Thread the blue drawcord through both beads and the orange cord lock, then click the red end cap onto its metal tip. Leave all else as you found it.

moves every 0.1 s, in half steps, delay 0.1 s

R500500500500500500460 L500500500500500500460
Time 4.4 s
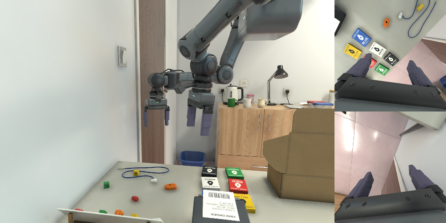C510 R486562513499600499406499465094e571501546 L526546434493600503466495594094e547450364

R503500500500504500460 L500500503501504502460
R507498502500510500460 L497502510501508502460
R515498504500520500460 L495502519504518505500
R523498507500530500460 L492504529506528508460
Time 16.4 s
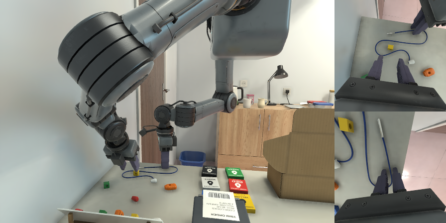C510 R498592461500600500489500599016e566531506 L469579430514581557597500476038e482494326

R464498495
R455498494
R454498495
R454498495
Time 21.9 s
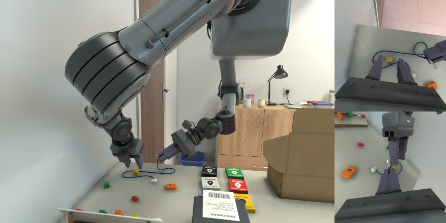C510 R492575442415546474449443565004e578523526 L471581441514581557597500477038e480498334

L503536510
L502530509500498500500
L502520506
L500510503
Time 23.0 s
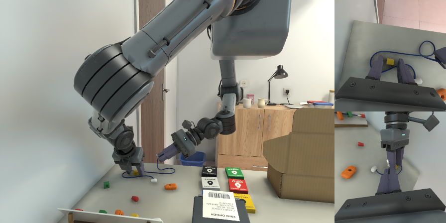C510 R492575442415546474449443565004e578523526 L471589443513581557597500477038e481502338

hold
hold
L502492499
L502480499499500498500
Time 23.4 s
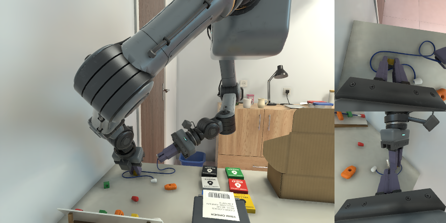C510 R492575442415546474449443565004e578523526 L471589444513581557597500477017e481502338

L505472494489498496500
L516468488477494493500
L525466483469492489500
L528468481466492485500
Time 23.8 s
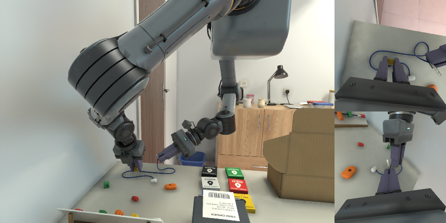C510 R492575442415546474449443565004e578523526 L473583442514585551598496480017e479499338

L527468479464492485500
L527468479464490485500
L527468479465490487500e462476556
L527466479465492487500e454460562
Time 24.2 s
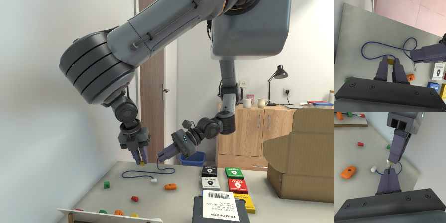C510 R492575442415546474449443565004e578523526 L479576438521593529598481490017e472496346

L527466479463492488500e451446565
L527466479464492485500e455442569
L530466480464492485500e461442567
L530466483465490487500e469446569
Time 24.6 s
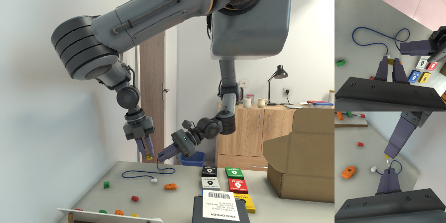C510 R492575442415546474449443565004e578523526 L485569433529595505596471502017e462485359

L524478492472492489500e479456558
L514496502485496494500e490474543
L506506508e497490525
L504504505499500498500
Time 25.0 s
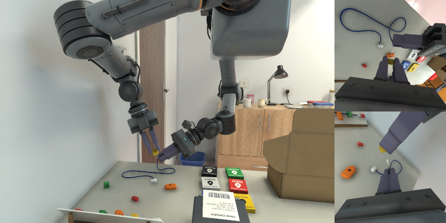C510 R492575442415546474449443565004e578523526 L490564432537592489593465514017e458476372

L501500502
hold
hold
L499508506
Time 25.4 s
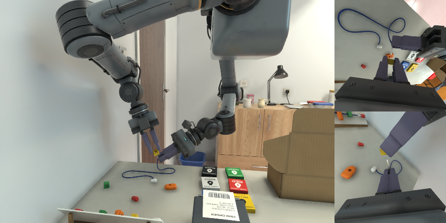C510 R492575442415546474449443565004e578523526 L490565432537592488592465514017e457476373

L500514513502502499500e499496516
L501514514e497490520
L502512513e498490517
L504512512e499494516
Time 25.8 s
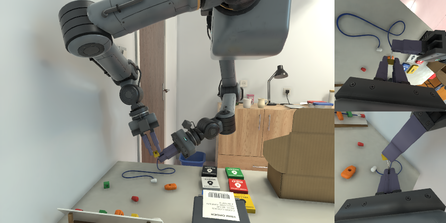C510 R492575442415546474449443565004e578523526 L491567435538592488592464513017e457475376

L503512510e499492518
L502508509e498490514
L499504506e497490510
Le498492504
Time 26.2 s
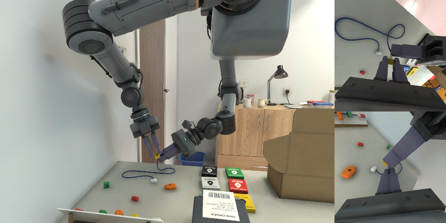C510 R492575442415546474449443565004e578523526 L491569437538592488592464513017e457473380

hold
hold
hold
L500500500500500500516
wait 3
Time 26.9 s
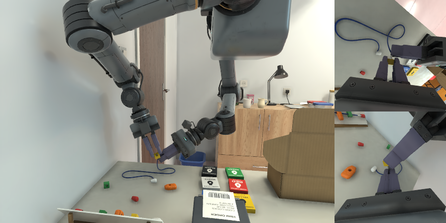C510 R492575442415546474449443565004e578523526 L491569437538592488592464513017e457473380

hold
hold
L502500496
L504500489e497492492
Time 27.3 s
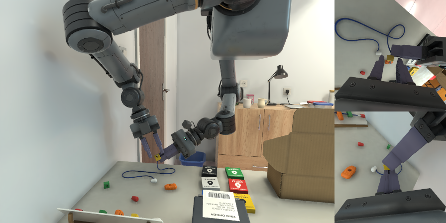C510 R492575442415546474449443565004e578523526 L491569437538592488592464513033e457473380

L505502484e496486491
L502500483e494484489
L502500486500500497500e496488491
hold
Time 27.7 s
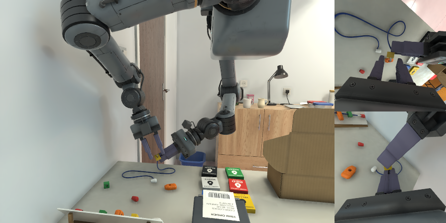C510 R492575442415546474449443565004e578523526 L492570434537592489592464513033e456470378

L499500498500500500500
hold
hold
L500500500500500500467
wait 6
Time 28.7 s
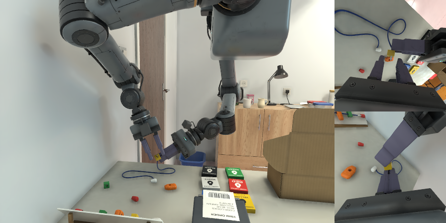C510 R492575442415546474449443565004e578523526 L492570433538592489592463513033e456470378

hold
hold
hold
hold
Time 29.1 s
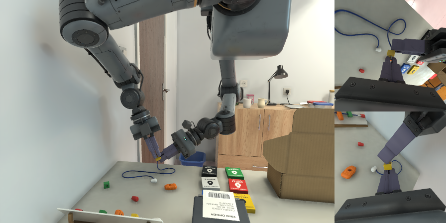C510 R492575442415546474449443565004e578523526 L492570433538592489592463513003e456470378

hold
hold
hold
R500500500500500500536
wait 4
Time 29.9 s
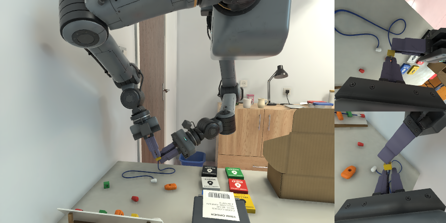C510 R492575442415546474449443565019e578523526 L492570433538592489592463513003e456470378

hold
hold
hold
hold
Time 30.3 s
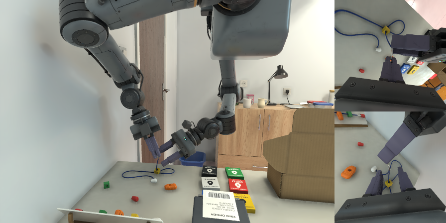C510 R492575442415546474449443565040e578523526 L492570433538592489592463513003e456470378

R497502500502502499500
R494502499503502498500
hold
hold
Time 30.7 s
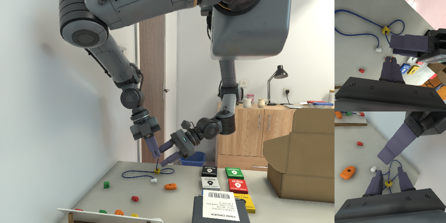C510 R492576441416548475449443564040e578523525 L492570433538592489592463513003e456470378

R501500502
hold
hold
R500500500500500500460
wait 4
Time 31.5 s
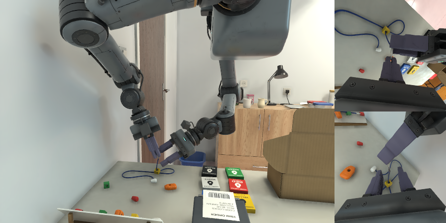C510 R492576442416548476449443564040e578523525 L492570433538592489592463513003e456470378

hold
hold
hold
hold
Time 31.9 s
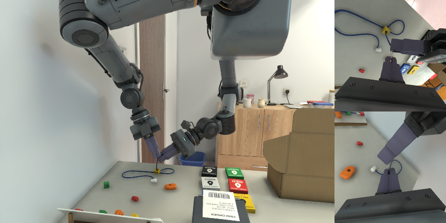C510 R492576442416548476449443564004e578523525 L492570433538592489592463513003e456470378

hold
L500500500500500500540
L500500500500500500540
L500500500500500500540
L500500500500500500540
L500500500500500500540
L500500500500500500538
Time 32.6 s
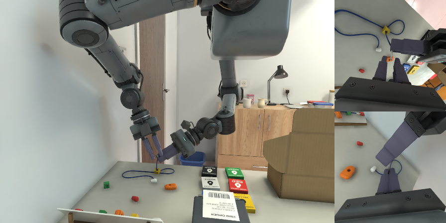C510 R492576442416548476449443564004e578523525 L492570433538592489592463513027e456470378

hold
hold
hold
hold
L500494493
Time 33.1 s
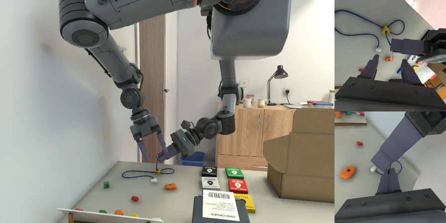C510 R492576442415548476449443564004e578523525 L492570433538592489592463513058e456470378

L497486482501500502500
R500500497497502500500 L499488476508498507500
R500500497494506499500 L508502474517494512500
R504502495489512498500 L517514477525492516500
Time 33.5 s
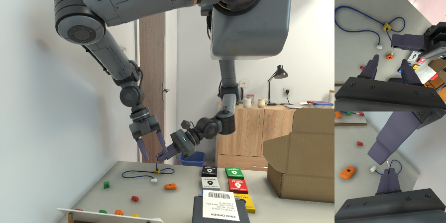C510 R492576442415547476449443565004e578523525 L492568430536593491593465513058e455468373

R506502495482518499500 L520520480529492518500
R506502495480520497500 L520522483530492520500
R504502495486516498500 L518522487528490521500
R500500497492508499500 L518520487527490519500
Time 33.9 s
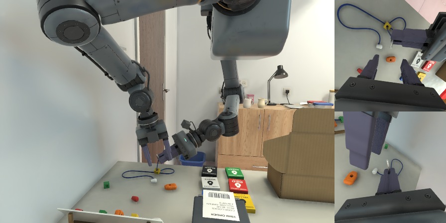C510 R493576441414546480457452577004e581524520 L495572425523597512596476512058e458471354

L518520487529492518500
L520520487530492520500
R502500499 L521520484528492521500
R502500499500502500500 L519518486527492519500
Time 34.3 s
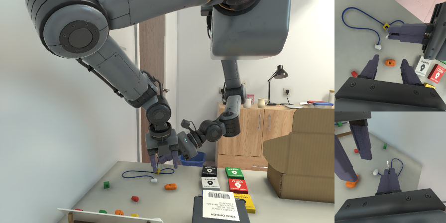C510 R493576440413546481459456580004e582525519 L499576423507594534598487515058e467478335

L518518487529490518500e586538412
L515514486525492516500e586536425
L509512486517496512500e564524452
L501506494510498510500e536514475
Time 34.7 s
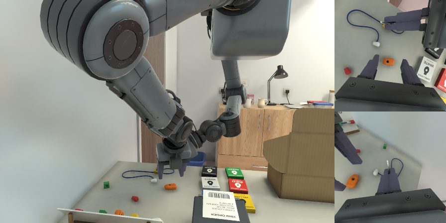C510 R493576440413546482460456580004e582525518 L504580419492586551598497520058e483486318

hold
hold
L501500502502500499500
hold
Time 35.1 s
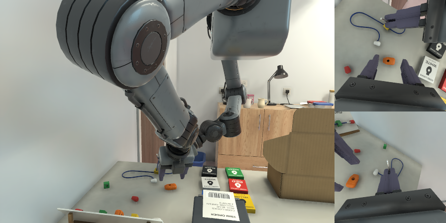C510 R493576440413546482460456580004e582525518 L504580418488583554598501521058e488487314

hold
hold
L498508504500498500500
L498518507
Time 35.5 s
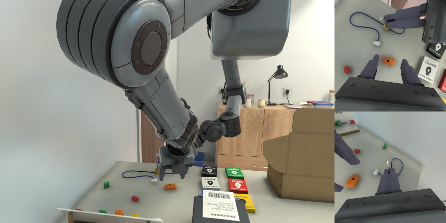C510 R493576440413546482460456580004e582525518 L504581418488583555598500521058e488487314

L496532511500496500500
L494538512500494500500
L496534511
L498524507500496500500
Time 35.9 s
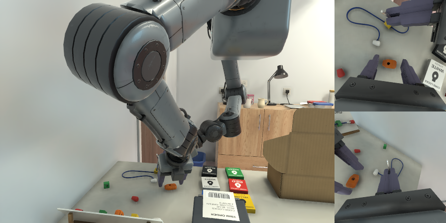C510 R493576440413546482460455580004e582525518 L503588421487583554597500524058e488492318

hold
L500502500
hold
hold
L500500500500500500460
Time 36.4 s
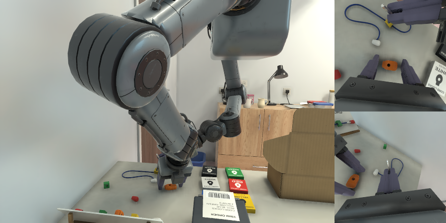C510 R493576440413546482460456580004e582525518 L503590421486583554597500526058e488494320

L500500500500500500460
L500500500500500500460
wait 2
L500500500500500500460
L500500500500500500490
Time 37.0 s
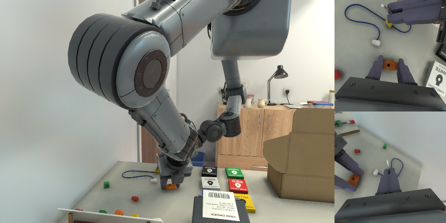C510 R493576440413546482460456580004e582525518 L502590422486583554597500526038e488494320

L500500500500500500490
L500494500500500500490
L498480501502500499500
L492468506509496496500
L482460513520492487500
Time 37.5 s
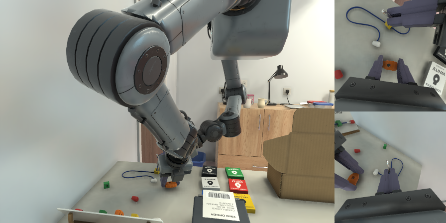C510 R493576440413546482460456580004e582525518 L502587422486582555597499526038e488493319

L476454518530488483500
L476454518531488481500
L477458520531488481500
L476458521531488481500
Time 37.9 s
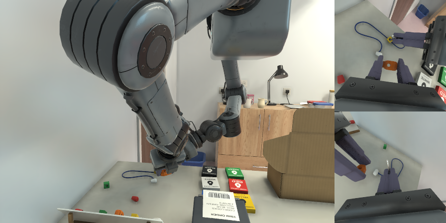C510 R493576440413546482460456580004e582525518 L498577426491570570593480532038e489488314

L474456519531488481500
L473456518531488481500
L476458518532488479500e504494495
L477458520530488480500e502498499
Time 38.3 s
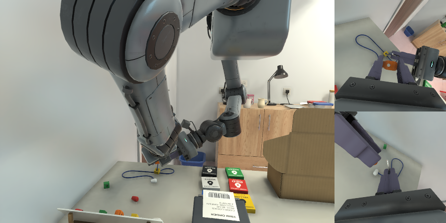C510 R493576440413546482460456580004e582525518 L493569429492556583586462533038e491485311

L482472519525490486500
L492494516514494492500
L501506512
L502504506
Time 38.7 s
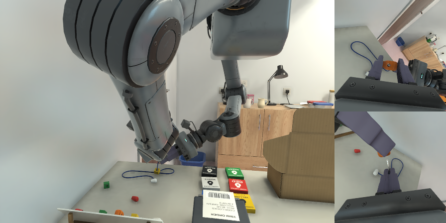C510 R493576440413546482460456580004e582525518 L489563433492541591579447531038e491487311

L501502502
hold
hold
L500502503504498502500
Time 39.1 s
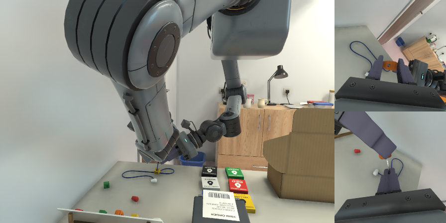C510 R493576440413546482460456580004e582525518 L489564434492541591579447531038e491487312

L499504506505496504500
L502508509
L503512510
L503512510
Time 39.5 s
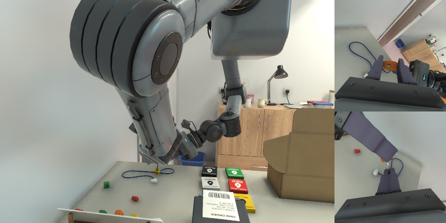C510 R493576440413546482460456580004e582525518 L490565435490539592579447531038e492490313

L504512509
L505510506
L502506503
hold
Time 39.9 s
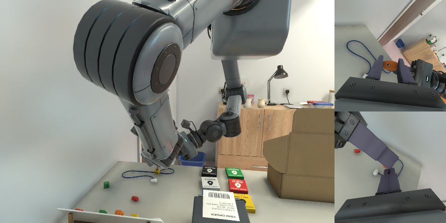C510 R493576440413546482460456580004e582525518 L490567437489539591579447532038e492492315

hold
hold
L500500500500500500515
hold
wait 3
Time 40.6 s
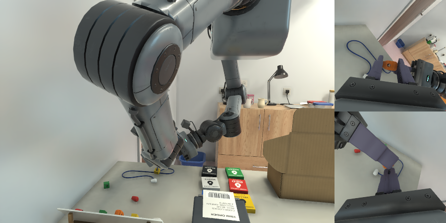C510 R493576440413546482460456580004e582525518 L490568437489539591579447532038e492492315

hold
hold
hold
L497498500
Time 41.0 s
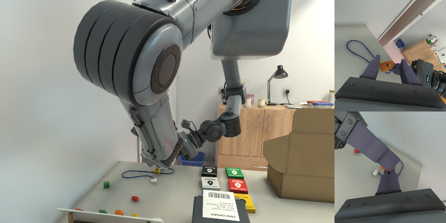C510 R493576440413546482460456580004e582525518 L490568437489539591579447532053e492492315

L494496499
hold
hold
L500500500
